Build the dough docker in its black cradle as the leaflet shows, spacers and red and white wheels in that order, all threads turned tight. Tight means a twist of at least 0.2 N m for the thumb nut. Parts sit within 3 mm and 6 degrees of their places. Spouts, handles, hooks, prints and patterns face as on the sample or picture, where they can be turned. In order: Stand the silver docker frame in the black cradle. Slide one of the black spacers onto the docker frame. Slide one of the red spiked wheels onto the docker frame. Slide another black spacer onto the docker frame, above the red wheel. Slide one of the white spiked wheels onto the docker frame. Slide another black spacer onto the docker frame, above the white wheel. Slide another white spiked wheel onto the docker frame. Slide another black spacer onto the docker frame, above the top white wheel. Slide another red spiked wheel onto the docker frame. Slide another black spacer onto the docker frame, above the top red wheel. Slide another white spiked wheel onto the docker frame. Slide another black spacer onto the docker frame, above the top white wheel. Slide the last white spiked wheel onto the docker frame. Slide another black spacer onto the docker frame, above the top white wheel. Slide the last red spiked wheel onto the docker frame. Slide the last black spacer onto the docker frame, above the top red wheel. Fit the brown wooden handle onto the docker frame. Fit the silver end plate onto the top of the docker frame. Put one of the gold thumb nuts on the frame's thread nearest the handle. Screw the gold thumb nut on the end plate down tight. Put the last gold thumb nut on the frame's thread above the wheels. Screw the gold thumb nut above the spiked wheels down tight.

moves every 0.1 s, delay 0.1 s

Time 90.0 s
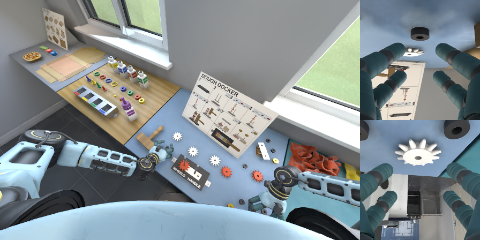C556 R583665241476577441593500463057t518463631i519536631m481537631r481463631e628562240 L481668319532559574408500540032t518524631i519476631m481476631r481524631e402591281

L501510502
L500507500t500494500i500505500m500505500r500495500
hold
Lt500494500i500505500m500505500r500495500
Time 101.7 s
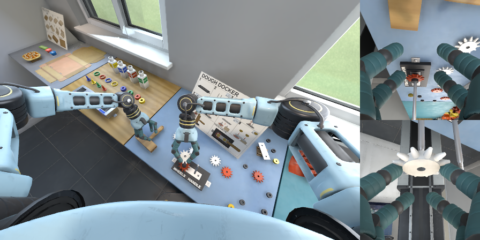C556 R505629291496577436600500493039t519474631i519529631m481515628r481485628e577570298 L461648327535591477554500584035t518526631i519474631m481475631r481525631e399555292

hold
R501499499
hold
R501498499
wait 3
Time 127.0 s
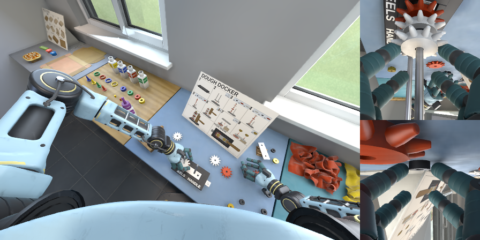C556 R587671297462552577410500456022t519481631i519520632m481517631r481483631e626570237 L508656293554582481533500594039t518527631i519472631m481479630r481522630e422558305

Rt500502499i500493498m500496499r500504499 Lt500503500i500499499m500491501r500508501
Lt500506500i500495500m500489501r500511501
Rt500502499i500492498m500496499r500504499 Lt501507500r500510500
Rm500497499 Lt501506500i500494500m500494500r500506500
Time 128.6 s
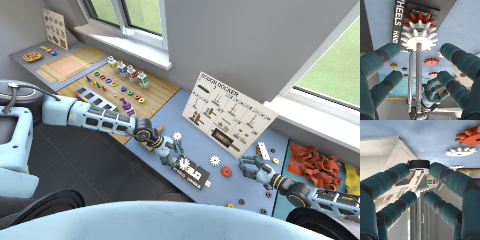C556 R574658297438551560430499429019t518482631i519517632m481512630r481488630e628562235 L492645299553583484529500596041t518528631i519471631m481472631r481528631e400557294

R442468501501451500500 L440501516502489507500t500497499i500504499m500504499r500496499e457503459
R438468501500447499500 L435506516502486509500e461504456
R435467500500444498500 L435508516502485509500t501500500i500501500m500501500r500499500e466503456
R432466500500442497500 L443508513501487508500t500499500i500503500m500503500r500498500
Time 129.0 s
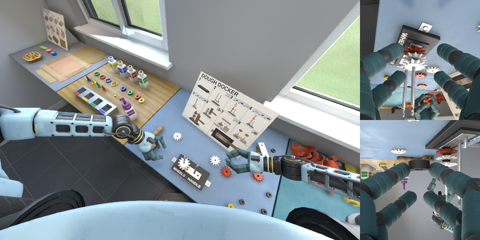C556 R551646296414550514484500401019t518482631i519517632m481512630r481488630e627564242 L470646304547588494514500599035t519526630i519475630m481475630r481525630e386558278

R430465500500440498500 L458506510500491506500r500498500
R429464501500439498500 L477503506500495504500t500500501i500499500m500499500r500501500
R428464502500438498500
R426466501500438499500e418511599
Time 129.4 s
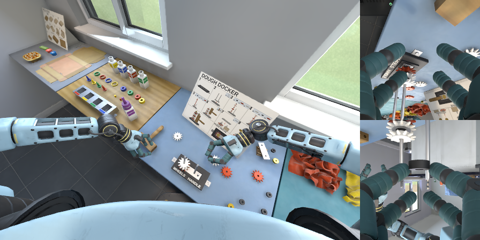C556 R527634295427551454554500416019t518482631i519517632m481512630r481488630e615572270 L460647307543590498506500600034t519526631i519475631m481476631r481525631e382558272

R429469499500443499500
R439476497501452499500 L499500498
R456483495501466500500
R477491495501481500500
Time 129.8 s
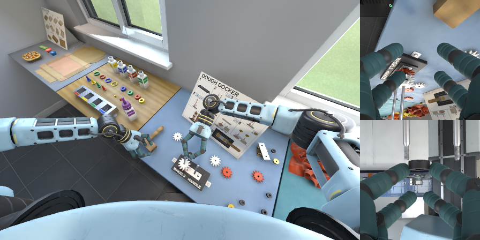C556 R507625293467551421592499461019t518482631i519517632m481512630r481488630e585574294 L460648307542591498505500600035t519526632i519474631m481475631r481526631e383558271

hold
hold
hold
R500500499
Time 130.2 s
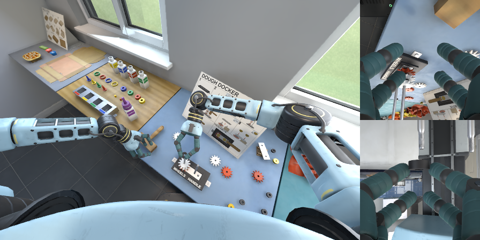C556 R505624293473552419595500468019t518482631i519517632m481512630r481488630e580573296 L460648307542591498505500600035t519526632i519474631m481475631r481526631e382558272

hold
hold
R501500498 L502499498
hold
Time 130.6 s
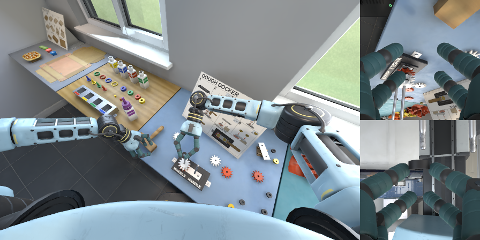C556 R505624293472552419595499467019t518482631i519517632m481512630r481488630e581573296 L460648307542591498505500600035t519526632i519474631m481475631r481526631e382558272

hold
L501500499
R501500499
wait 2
R502502499
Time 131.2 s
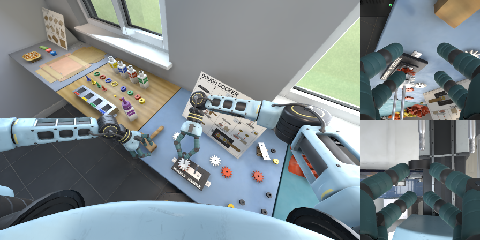C556 R505625293472552419595500467019t518482631i519517632m481512630r481488630e581574296 L460648307542591498505500600035t519526632i519474631m481475631r481526631e382558272

R503505499
R503507499
R502508499
R501508499
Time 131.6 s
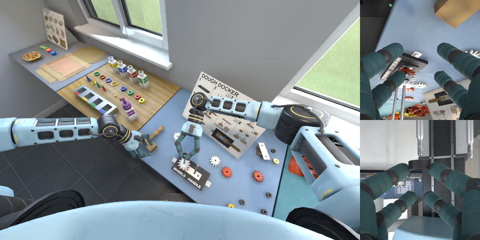C556 R505627293472552419595500467019t518482631i519517632m481512630r481488630e580574296 L460648307542591498505500600035t519526632i519474631m481475631r481526631e382558272

R501507499
R501505498500500501500
L501499499
hold
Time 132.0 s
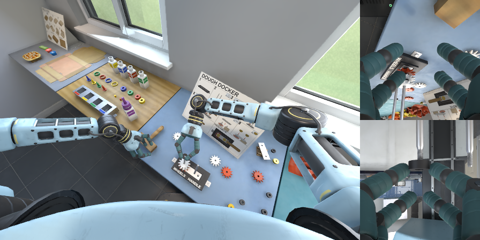C556 R505629293472552419595500467019t518482631i519517632m481512630r481488630e580576295 L460648307542591498505500600035t519526632i519474631m481475631r481526631e382558272

R501500499
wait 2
R501503499
R501507499
R501516499
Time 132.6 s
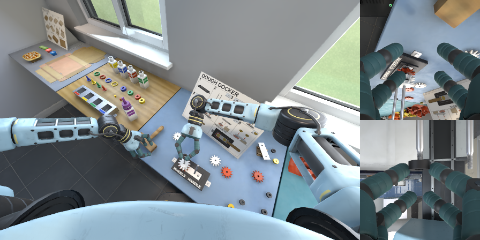C556 R505630293472551419595500467019t518482631i519517632m481512630r481488630e580576295 L460648307542591498505500600035t519526632i519474631m481475631r481526631e382558272

R501525499
R501535499
R501541498
R501542498
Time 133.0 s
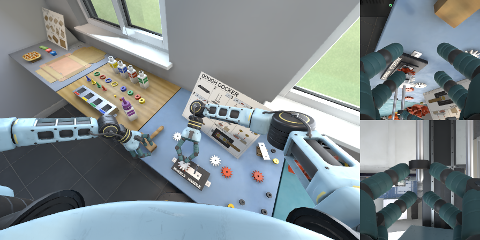C556 R505641293472551419595500467019t518482631i519517632m481512630r481488630e576581294 L460648307542591498505500600035t519526632i519474631m481475631r481526631e382558272

R500538499
R500528499
R501519499
R501510499
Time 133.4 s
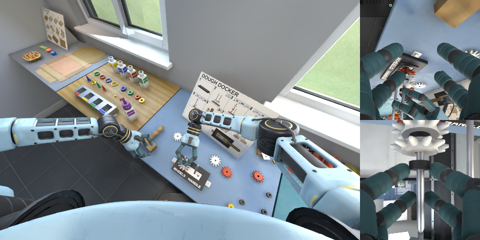C556 R505652293472551419595500467019t518482631i519517632m481512630r481488630e570586292 L460648307542591498505500600035t519526632i519474631m481475631r481526631e382558272

R501505499t500502500i500496498
Rt500501500i500499499
Rt500499500i500501500m500501500r500499500
Rt500497500i500503500m500503500r500497500
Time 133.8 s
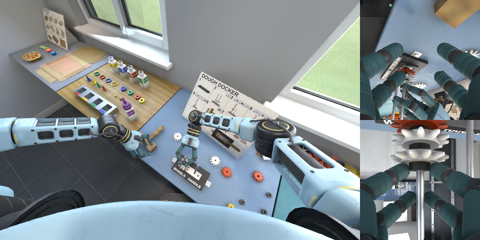C556 R505653293472551419595500467020t518482631i519518632m481512630r481488630e570587292 L460648307542591498505500600035t519526632i519474631m481475631r481526631e382558272

R501499499t500495500i500505500m500506500r500494500
Rt500493500i500508500m500509501r500491501
Rm500509501r500492501
Rt500499500i500504500r500494501
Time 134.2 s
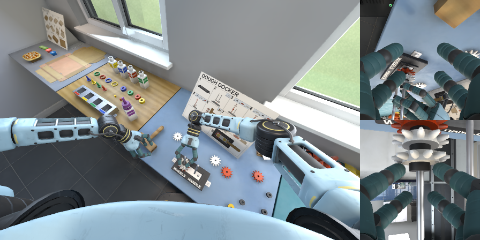C556 R505653293472551419595500467033t518475631i519524632m481519630r481480631e570587292 L460648307542591498505500600035t519526632i519474631m481475631r481526631e382558272

Ri500500499
Rt500502500r500498500
hold
Ri500499500r500499500
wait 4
R502499499
hold
hold
hold
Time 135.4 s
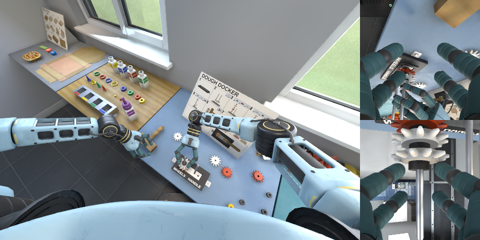C556 R506653293472551419595500467031t518476631i519524631m481523631r481477631e570587292 L460648307542591498505500600035t519526632i519474631m481475631r481526631e382558272

R502495501 L514501502t500510499i500489500m500489500r500511500
R504489505 L529502506500501499500t500511499m500488500
R507480514 L549504512500502498500
R512474522500502500500t500499500m500502500r500499500 L563505516500503498500t500504500m500495500r500505500
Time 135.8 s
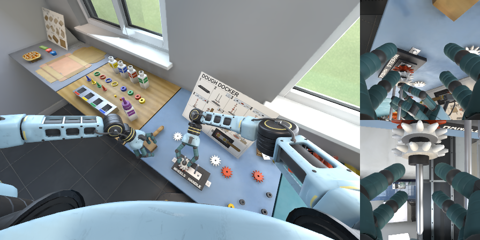C556 R507650295472552419595500467031t518476631i519524631m481523631r481477631e572585293 L468649309543590497507500600054t519536631i519465631m481465631r481535631e387560279

R523474526502510499500 L573506517500503498500
R536479522504520497500 L577506515500503497500e558514547
R552488510507536495500e587478472 L579507510500503497500
R564496498509550492500 L579507504500503496500
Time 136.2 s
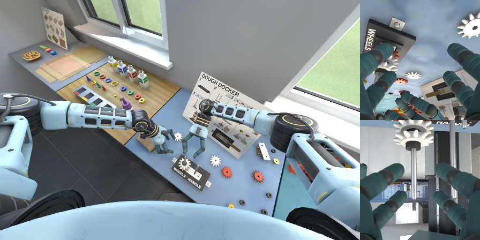C556 R517643303457557430585499448032t518476631i519524631m481524631r481476631e588579290 L494651315545589494511501599057t519537631i519464631m481463631r481537631e406564296

R571502489510561489500 L579509497501503496500
R573505485508566487500 L577510491501503496500
R573506485506568486500 L574512482501502496500
R573506486503568485500 L570513475500502496500e560520505
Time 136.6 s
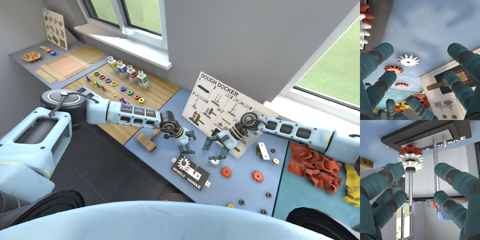C556 R541645301432571482524499403032t518475631i519524631m481525631r481476631e621567261 L520655314549587492515501599057t519537631i519464631m481463631r481537631e426572304

R572506488499567484500 L565514467500501495500e557520500
R570507490496566485500 L561514461500501495500
R569508493493565487500 L557515456500500495500
R569509496491565488500 L554515453500500495500
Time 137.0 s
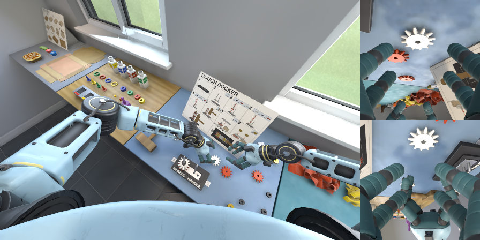C556 R567648300453583529447499415032t518475631i519524631m481525631r481476631e628556234 L543660302553584491516501599057t519537631i519464631m481463631r481537631e446579303

R571510500488566490500 L546513457500500496500
R573512505486568491500 L537510465500500497500
R574515511485569494500 L523506478500500498500
R573517516483569496500
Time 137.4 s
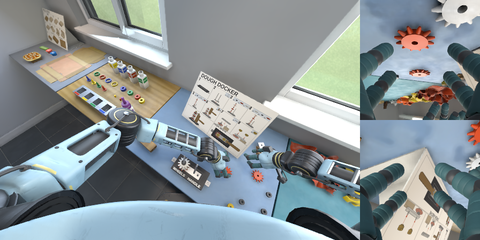C556 R592653301490592537402497480032t518475631i519524631m481525631r481476631e628554229 L557664290556582490517500599057t519537631i519464631m481463631r481537631e458585298

R571519521482569500500 L502500496
R569520524482569503500
R566521527484569507500e495515550
R562522528486568510500e491516554
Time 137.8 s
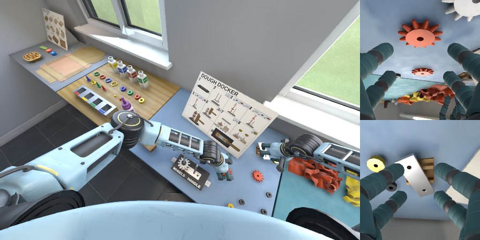C556 R618660309509598516419498559032t518475631i519524631m481525631r481476631e628559241 L558664288556582490517500599057t519537631i519464631m481463631r481537631e458586297

R551519527489559511500
R539514523493547509500
R522508516497530506500
R510503507499515503500
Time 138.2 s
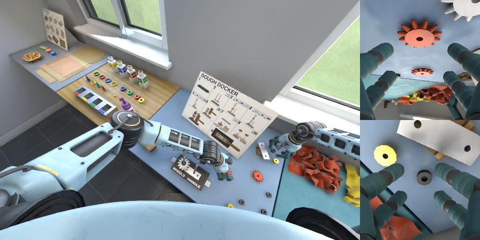C556 R632666316502600501468500595032t518475631i519524631m481525631r481476631e623564255 L558664288556582490517500599057t519537631i519464631m481463631r481537631e458585297

R502500502
hold
R499499500500500499500
hold
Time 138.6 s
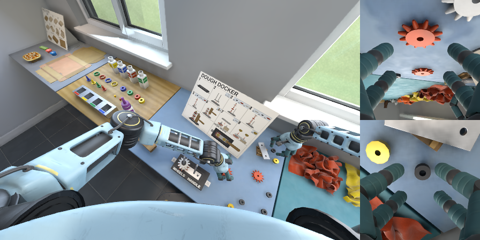C556 R633667317501600500472500596032t518475631i519524631m481525631r481476631e623564257 L558664288556582490517500599057t519537631i519464631m481463631r481537631e458585298

hold
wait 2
R498498499
R497498499
L498499499
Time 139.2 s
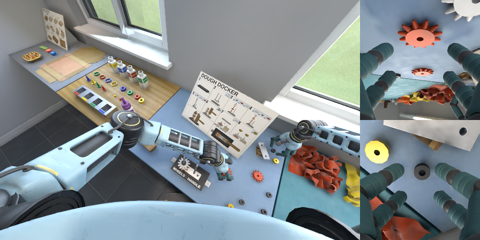C556 R633667317502600500472500596032t518475631i519524631m481525631r481476631e623564257 L558664288556582490517500599057t519537631i519464631m481463631r481537631e458585297

hold
hold
hold
L503503498
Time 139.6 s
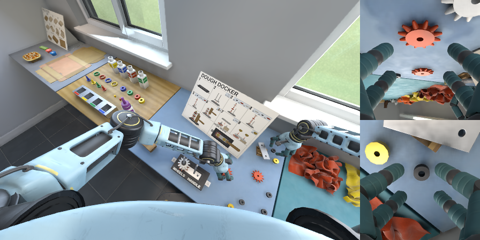C556 R633667317502600500472500596032t518475631i519524631m481525631r481476631e623564257 L558664288556582490517500599057t519537631i519464631m481463631r481537631e458585297

L507506497
L510510497
L512512496e516506489
L510513497500500499500e515505490
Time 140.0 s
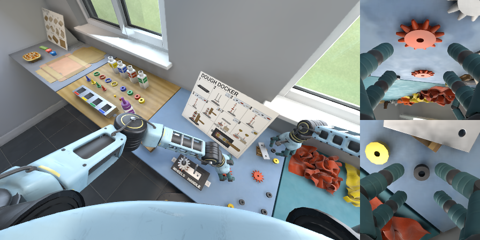C556 R633667317502600500472500596032t518475631i519524631m481525631r481476631e623564257 L561667288556582490517500599057t519537631i519464631m481463631r481537631e462587295

L507512497
L502510498
L500507499t500494500i500506500m500506500r500494500
Lt500488500i500512500m500512500r500488500
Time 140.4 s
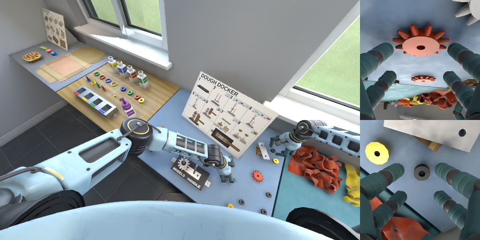C556 R633667317502600500472500596032t518475631i519524631m481525631r481476631e623564257 L563671287557582490517500599055t519536631i519464631m481464631r481536631e465589293

Lt500488500i500512500m500512500r500488500
Lt500498500i500503500m500503500r500497500
Lt500492498i500512498m500511498r500489498
Lt500486496i500521494m500519494r500481494
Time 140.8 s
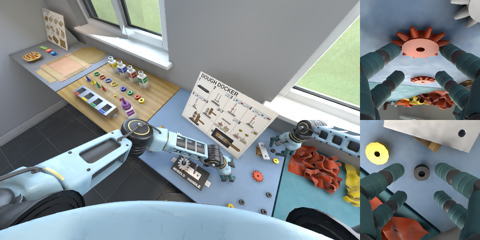C556 R633667317502600500472500596032t518475631i519524631m481525631r481476631e623564257 L563671287557582490517500599041t518529631i519472631m481474631r481526631e465589293

Lt500483495i500525492m500522492r500478492
Li500525492m500516494r500484494
Lt500484496m500507498r500493498
Lm500502500r500498500
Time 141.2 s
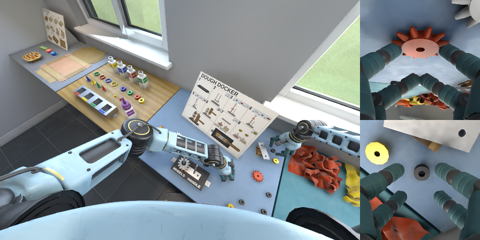C556 R633667317502600500472500596032t518475631i519524631m481525631r481476631e623564257 L563671287557582490517500599039t518528631i519473631m481493625r481507625e465589293

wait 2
L499498499
L498493499
L495483501t500486497i500521494m500498501r500502501
L489471504t500491498i500514497m500492503r500508503
L478458509500501500500t500493499i500512498m500490504r500510504
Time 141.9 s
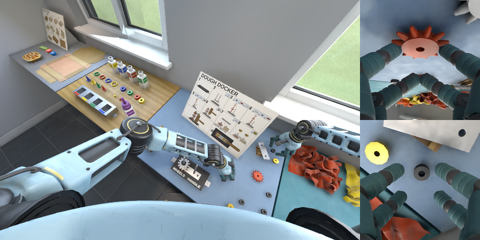C556 R633667317502600500472500596032t518475631i519524631m481525631r481476631e623564257 L562668288557582490517500599039t518528631i519472631m481492626r481508626e462587295

L468448513500502500500t500491498i500515496m500494502r500506502
L458440517500503500500t500490498i500517496m500501500r500499500e453459528
L449438519500504500500t500488497i500519495m500505498r500495498
L442440519500505500500t500486496i500522493m500507497r500493497
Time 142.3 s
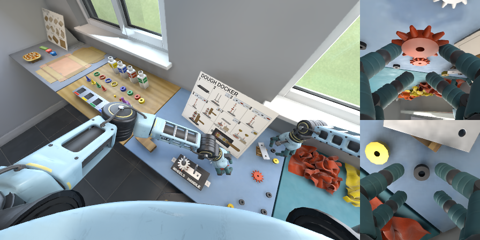C556 R633667317502600500472500596032t518475631i519524631m481525631r481476631e623564257 L551650293557582490519500598039t518528631i519472631m481486628r481514628e446574304

L436444517500506500500t500485496i500524492m500507497r500493497
L429452513499508500500t500484496i500525492m500506498r500494498
L426460509499509500500
L434471505499509500500m500502499r500498499
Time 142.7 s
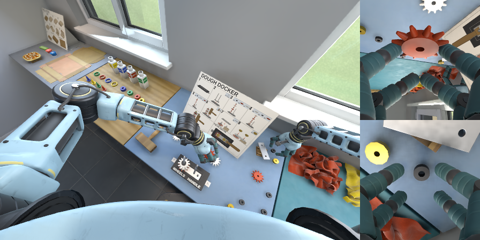C556 R633667317502600500472500596032t518475631i519524631m481525631r481476631e623564257 L529632298556582486525499597039t518528631i519472631m481493625r481507625e421562304

L447480502499507500500
L468489500
hold
L495499499500501501500
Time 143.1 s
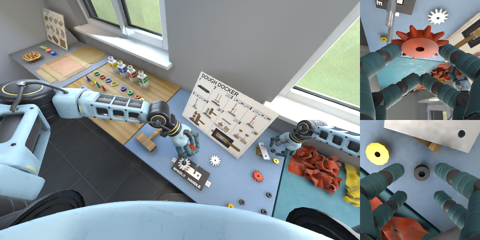C556 R633667317502600500472500596032t518475631i519524631m481525631r481476631e624565257 L513625299555581482532500595039t518528631i519472631m481493625r481507625e409560299

L498500499500501501500t500489497i500518495m500495502r500505502
Lt500493499i500512497m500490504r500511504
hold
Lr500506502
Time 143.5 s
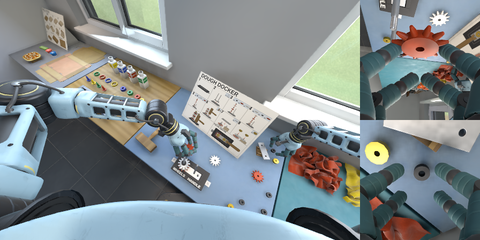C556 R633667317502600500472500596032t518475631i519524631m481525631r481476631e623565257 L512625299554582481533500594039t518528631i519472631m481487628r481513628e409559299

L497500496
L495501492
L491501487e492497496
L489502484e490497495
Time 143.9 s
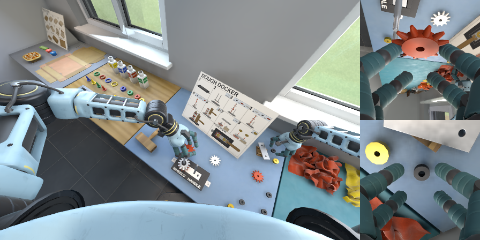C556 R633667317502600500472500596032t518475631i519524631m481525631r481476631e623564257 L511625298554582481533500594039t518528631i519472631m481484629r481516629e407559298

L489502485e492496496
L491502487e493500496
R499499499 L495503492e497502498
L497505496e500504499
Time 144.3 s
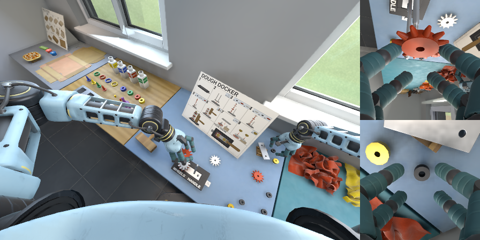C556 R633667317502600500472500596032t518475631i519524631m481525631r481476631e623564257 L508626293554582481533500595039t518528631i519472631m481483629r481516629e405559297

L499507498e502503501
L499508499
hold
hold
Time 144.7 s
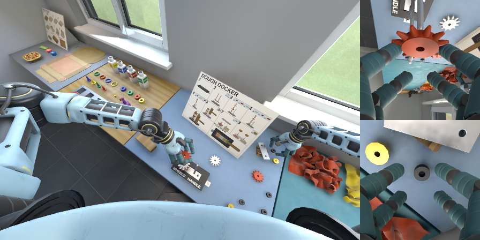C556 R633667317502600500472500596032t518475631i519524631m481525631r481476631e623564257 L508628293554582481533500594039t518528631i519472631m481483629r481516629e405560297

hold
hold
R502502500 L499503499t500494499i500509498m500497500r500503501
R505505501 L499508499t500496499i500508498m500496500r500504501
R508510503 L499516499i500506499m500495501r500505501
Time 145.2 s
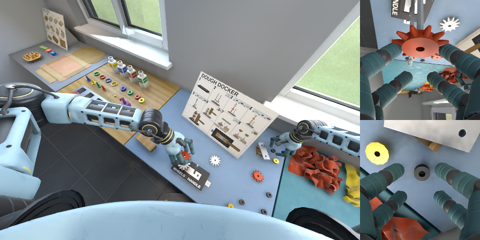C556 R634667317502600500472500596032t518475631i519524631m481525631r481476631e623565258 L508629293554582481533500594039t518528631i519472631m481482629r481518629e405560297

R510513503 L499524499
R509514502 L499533499
R506513502 L499538499
R503510501 L498538498
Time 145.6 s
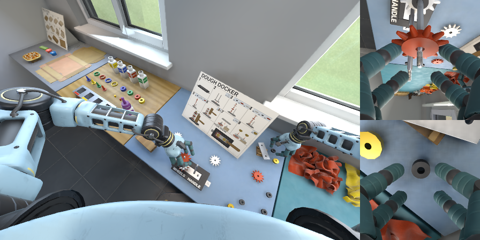C556 R637672319501600500472500596032t518475631i519524631m481525631r481476631e621569261 L508639293554582481533500594039t518528631i519472631m481478630r481521630e407566297

R502506500t500505500i500495500m500495500r500505500 L498534498
Rm500491500 L498525498
Rt500505500m500496500r500505500 L499516499
Rt500505500i500495500m500496500r500505500 L499508500e505501502
